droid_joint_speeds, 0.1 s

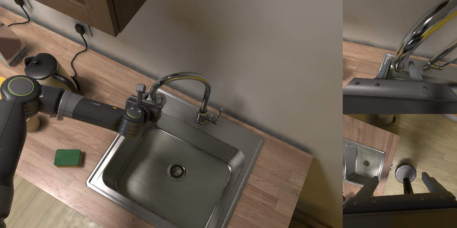R joints 121 -8 5 28 -116 34, 597 94 1481, 0 0 -100, 0 -100 0, 110. L joints -20 80 101 23 -72 99, 369 728 1132, 21 75 -63, 96 -27 0, 44. Torso joints 912. Camera 464 247 2039, -3 42 -91, 100 8 1

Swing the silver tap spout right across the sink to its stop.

[-0.14, -0.01, 0.28, -0.02, -0.12, 0.08, 0.00, 0.18, -0.12, -0.20, -0.01, -0.03, -0.26, 0.97, 0.000]
